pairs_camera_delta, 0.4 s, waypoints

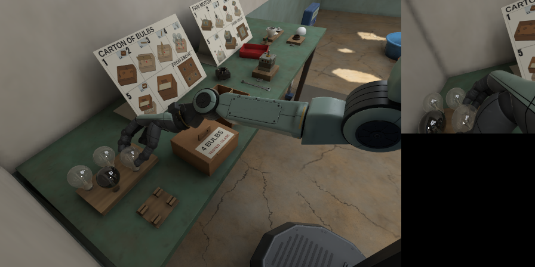R -197 57 609, -54 84 2, -71 -46 53, 52, tips 20 19 149, 31 89 150, 8 91 150, -13 48 76. Camera 546, -6 -70 -71

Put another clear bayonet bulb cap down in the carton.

position x=-1 y=-11 z=-10 grip=-15 thumb thumb_x=+0 thumb_y=+14 thumb_z=-2 index index_x=-1 index_y=-6 index_z=-1 middle middle_x=+1 middle_y=-9 middle_z=-2 ring ring_x=+0 ring_y=+1 ring_z=-5
